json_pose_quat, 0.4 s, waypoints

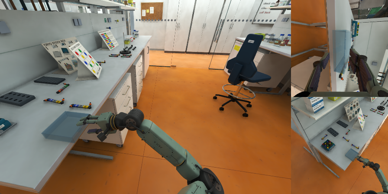R 674 93 31, 47 81 -34, 17 30 94, 58. Base. Camera 238 -32 453, 76 -30 -57, -36 -93 0
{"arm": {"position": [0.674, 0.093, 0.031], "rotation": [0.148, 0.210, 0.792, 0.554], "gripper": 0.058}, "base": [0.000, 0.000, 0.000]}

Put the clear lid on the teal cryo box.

{"arm": {"position": [0.683, 0.107, 0.025], "rotation": [0.149, 0.210, 0.793, 0.552], "gripper": 0.056}, "base": [-0.001, 0.000, -0.001]}
